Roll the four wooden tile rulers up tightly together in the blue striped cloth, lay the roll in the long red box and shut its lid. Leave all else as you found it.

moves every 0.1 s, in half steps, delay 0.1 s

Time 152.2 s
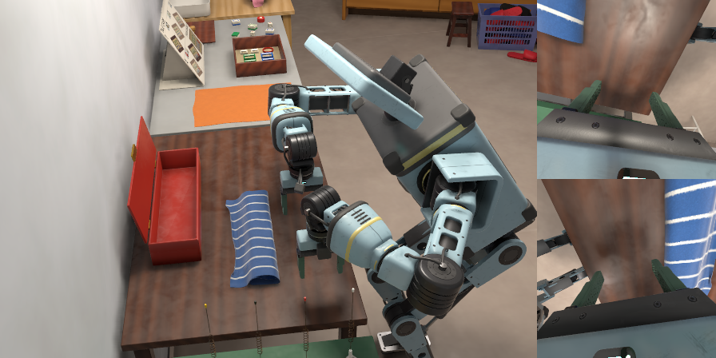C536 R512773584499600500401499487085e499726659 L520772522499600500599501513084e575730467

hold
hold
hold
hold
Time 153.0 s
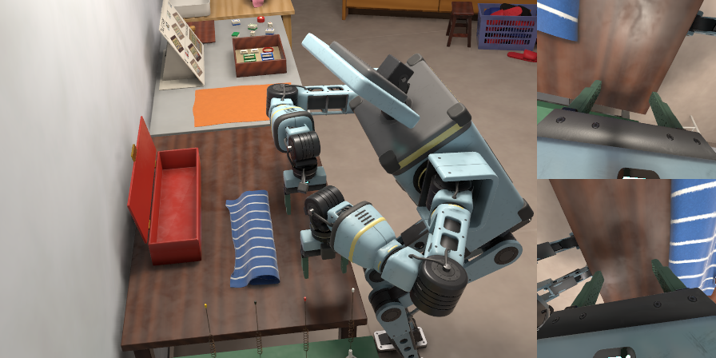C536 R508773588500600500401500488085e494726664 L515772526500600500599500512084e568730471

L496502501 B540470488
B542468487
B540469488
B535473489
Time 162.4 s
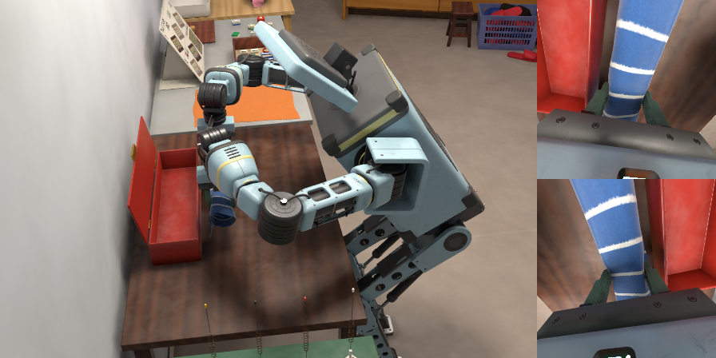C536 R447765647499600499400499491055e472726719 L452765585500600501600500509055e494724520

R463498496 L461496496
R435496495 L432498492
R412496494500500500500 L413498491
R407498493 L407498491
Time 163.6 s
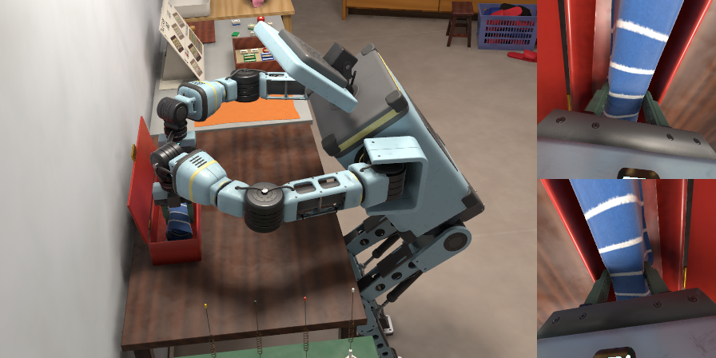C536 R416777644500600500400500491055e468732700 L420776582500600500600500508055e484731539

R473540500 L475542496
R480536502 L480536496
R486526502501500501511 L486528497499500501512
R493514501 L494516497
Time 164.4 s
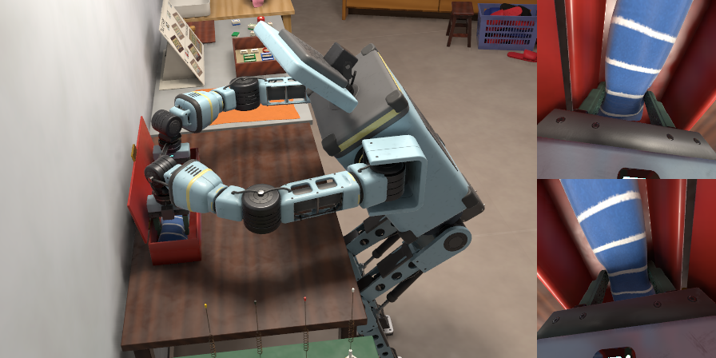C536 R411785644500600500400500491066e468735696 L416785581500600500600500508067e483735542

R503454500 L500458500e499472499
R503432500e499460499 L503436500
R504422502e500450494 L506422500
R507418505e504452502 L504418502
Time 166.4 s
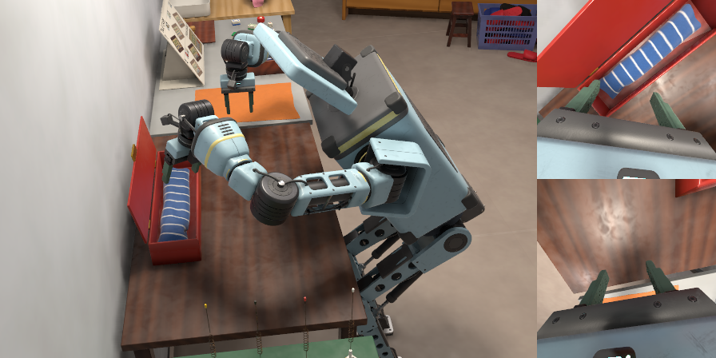C536 R466753700499600500400499492066e505725762 L425739591463592513567516572089e491716528

R537494540 L468476527511470515500
R519496521 L466474528512468516500
L468476530512468516500
R500500500 L466476528511468515500
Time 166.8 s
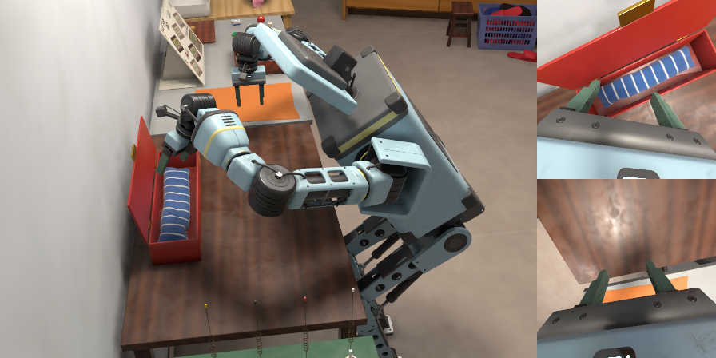C536 R471752706499600500400499491066e511725766 L418734597451586511546515587089e489713533

L466476528512468513500
L468474530514468515500
L468474530512468516500
L468474527511468515500
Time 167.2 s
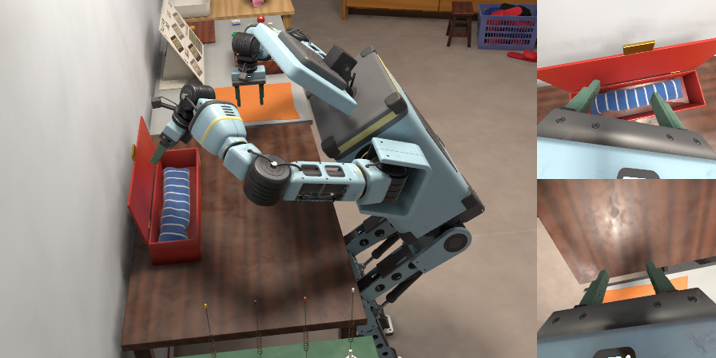C536 R471752706500600500400500492066e511725766 L411728604440580505522510597089e487710541

L468474527511470515500
L468476527511470515500
L472478526511472515500
L478482520508478512500
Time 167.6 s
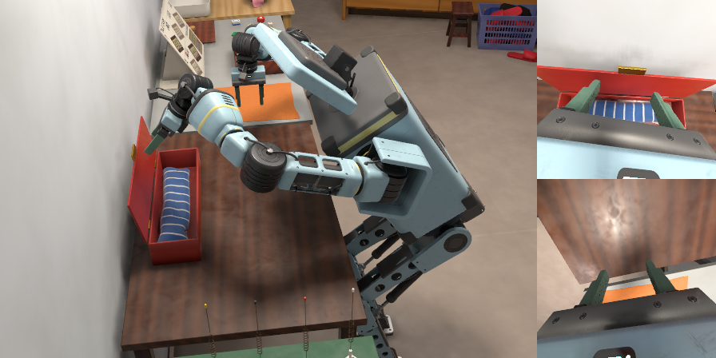C536 R471752706500600500400500492066e511725766 L404723610432573497499503600089e485708552

L485488514507484507500e499486528
L493494507
L499496501501498501500
hold
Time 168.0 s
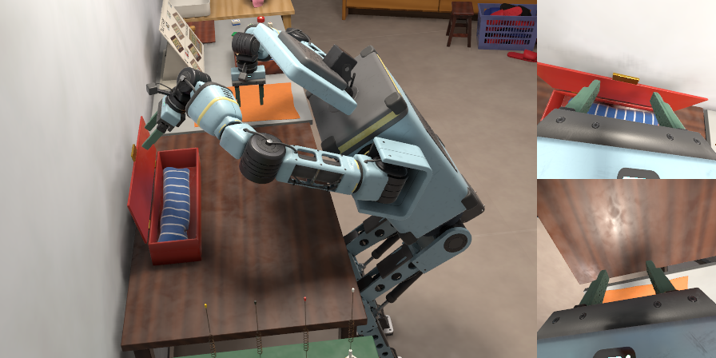C536 R471752706500600500400500492066e511725766 L402721611430571494492500600089e485706555

hold
L485514498
L468530497
L462538497
L463534496500498500500
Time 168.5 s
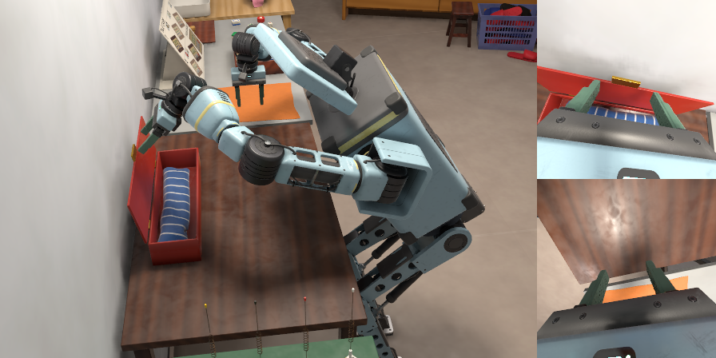C536 R471752706500600500400500492066e511725766 L397726611430571494492500600089e483709557

L468532497
L473526498
L485516498
hold
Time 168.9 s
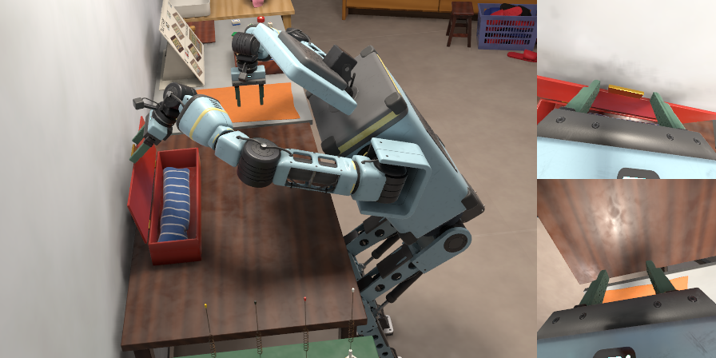C536 R471752706500600500400500492066e511725766 L391732610430571494491500600089e482713560

hold
L500500500499500501468
L500500500
hold
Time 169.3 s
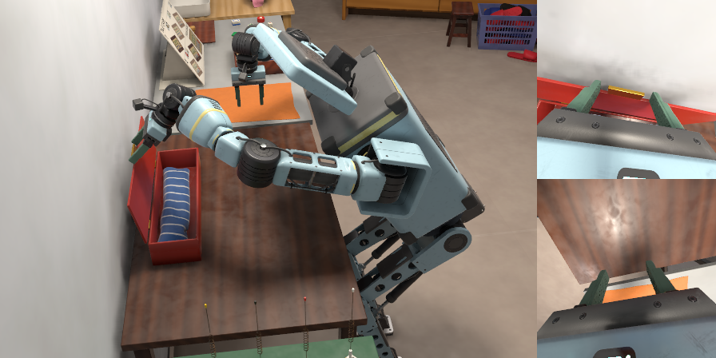C536 R471752706500600500400500492066e511725766 L391732610429571493491500600072e482713560

hold
hold
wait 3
L522498504
L549498506
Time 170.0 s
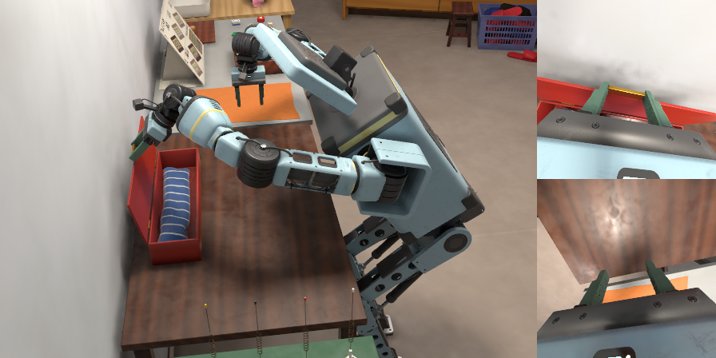C536 R471752706500600500400500492066e511725766 L391732610429570493491501600060e482712559

L573502509e510492452
L589512511500502497500e513492447
L594524511e510500452
L592536511e507508461
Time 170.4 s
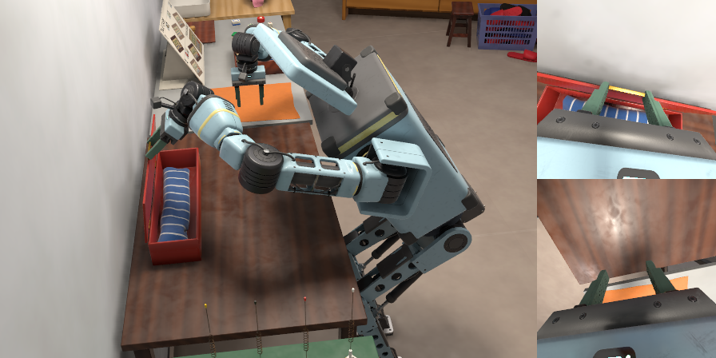C536 R471752706500600500400500492066e511725766 L408733612429570494491500600060e484711548

L585550509e506510468
L579560509
L570572508
L561580507
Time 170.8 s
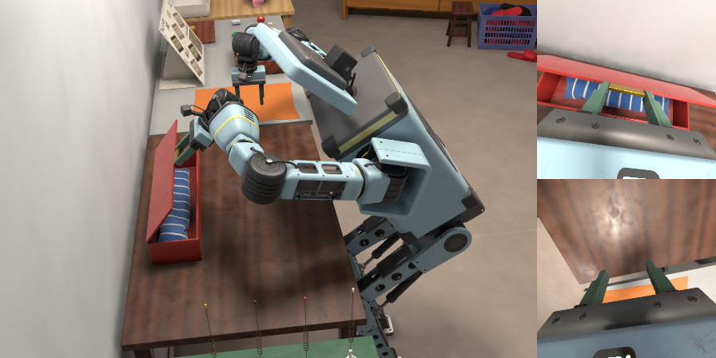C536 R471752706500600500400500492066e511725766 L425743613429570494491500600060e485715542

L549586506
L538588506e495536494
L522576504
L513558502
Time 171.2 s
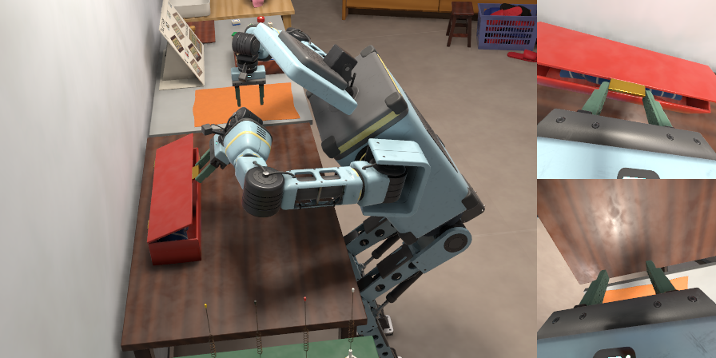C536 R471752705500600500400500492066e511725766 L435760614429571494491500600060e484723541

L507536502
L503518500
L500510500
L500510500
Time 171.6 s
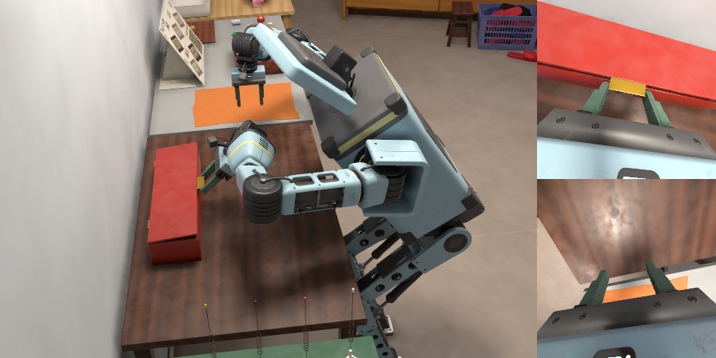C536 R471752706500600500400500492066e511725766 L437767614430571494491500600060e483726541

L500508500
L499508501
L499508501
L499506501
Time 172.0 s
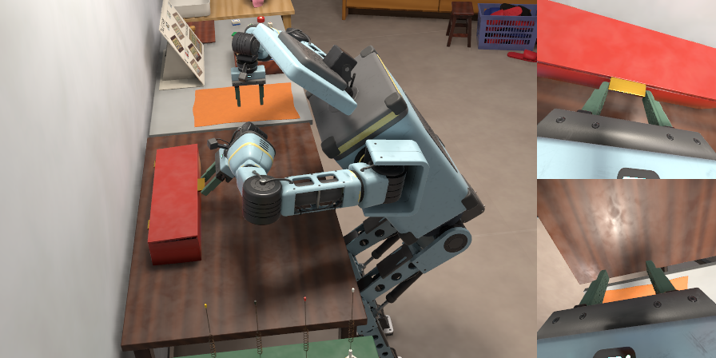C536 R471752706500600500400500492066e511725766 L437769614430571494491500600060e483727541

L499506501
L499506501
L499506501
L499506501
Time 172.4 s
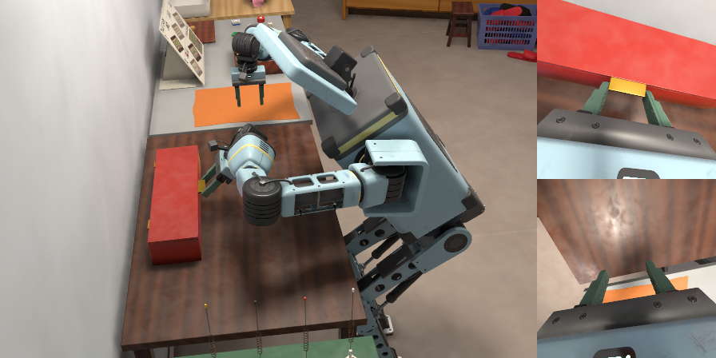C536 R471752706500600500400500492066e511725766 L437770614430571494491500600060e483728541

L499506501
L499506501
L499508501
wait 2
L499500501500500500500
hold
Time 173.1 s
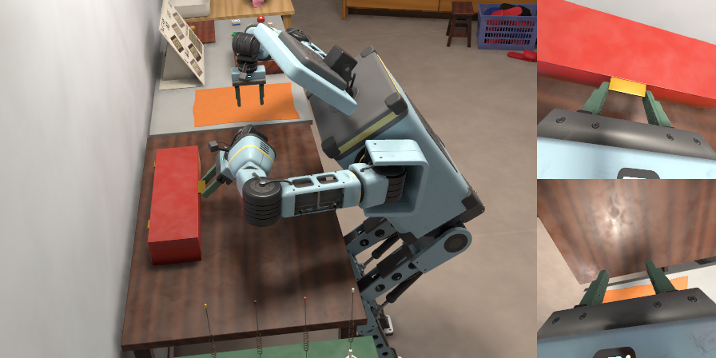C536 R471752706500600500400500492066e511725766 L437770614429570494491500600060e483728541

hold
hold
L500500500
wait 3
L500500500500500500520
hold
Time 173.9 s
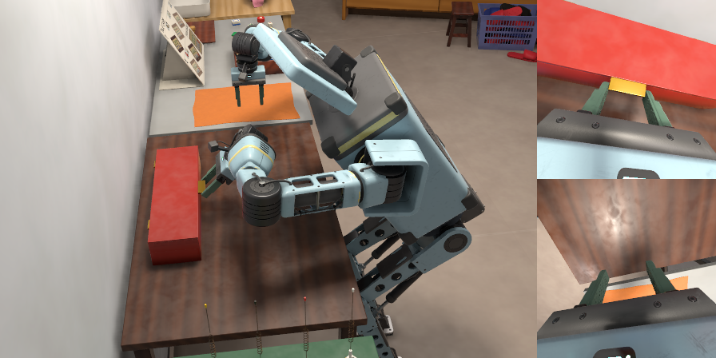C536 R471752706500600500400500492066e511725766 L437770614429570494491500600060e483728541

hold
hold
L503498500
L510492502
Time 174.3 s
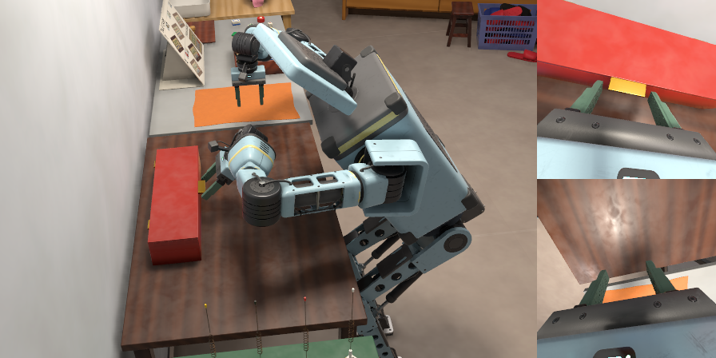C536 R471752706500600500400500492066e511725766 L437770614429570494491500600080e483728541

L521480502
L532460503
L538442503
L539434504e504458504
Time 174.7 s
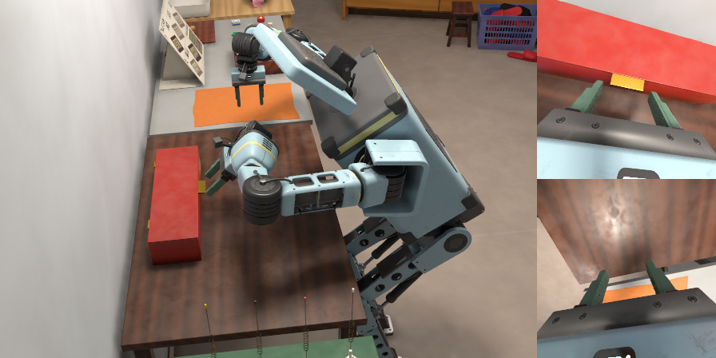C536 R471752706500600500400500492066e511725766 L442764615429570494491500600080e484724541

Re500500500 L534438504e505458506
L524452502e506468503
L515470502
L507484502
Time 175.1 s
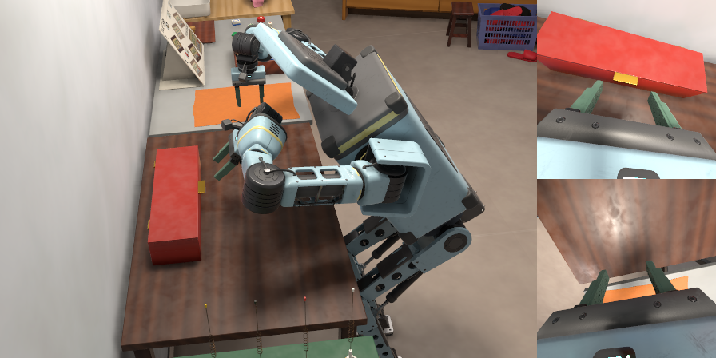C536 R471752706500600500400500492066e511726766 L449752615429570494491500600080e485717542

hold
hold
hold
hold
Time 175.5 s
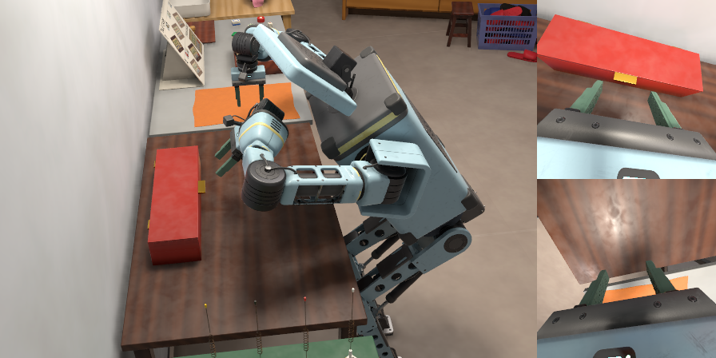C536 R471752706500600500400500492066e511726766 L449751616429570494491500600080e485717542

hold
hold
hold
hold
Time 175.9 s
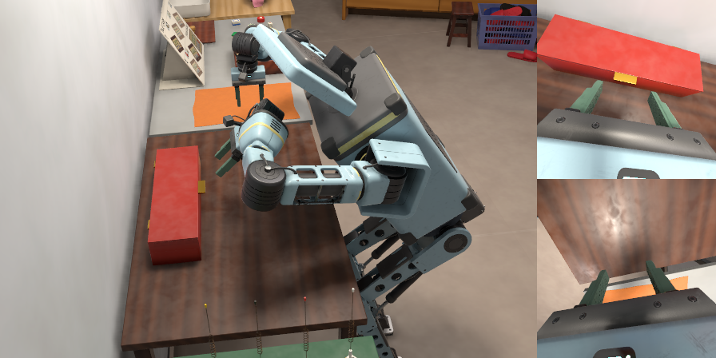C536 R471752706500600500400500492066e511726766 L449751616429570494491500600080e485717542

hold
hold
hold
hold
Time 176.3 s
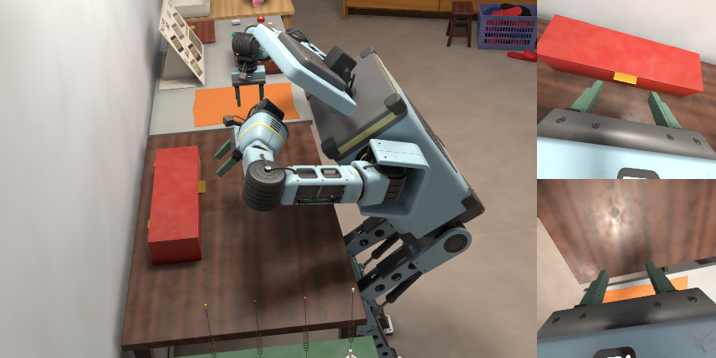C536 R471752706500600500400500492066e511726766 L449751616429570494491500600080e485717542

done
